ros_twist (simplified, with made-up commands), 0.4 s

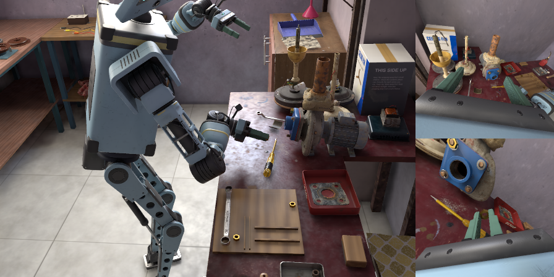R 468 -171 862, 86 -42 -28, -6 -64 77, 18. L 491 167 1180, 64 -67 -39, -72 -69 0, 90. Base. Camera -49 -1456 1773, 18 82 -55, 97 -25 -6

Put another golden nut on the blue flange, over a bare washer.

right_twist: {linear: {x: 0.050, y: 0.118, z: -0.016}, angular: {x: -0.56, y: -0.05, z: 0.21}}
right_gripper: {position: 0.000}
left_twist: {linear: {x: 0.000, y: 0.000, z: 0.000}, angular: {x: 0.00, y: 0.00, z: 0.00}}
left_gripper: {position: 0.090}
cmd_vel: {linear: {x: 0.000, y: 0.000}, angular: {z: 0.000}}
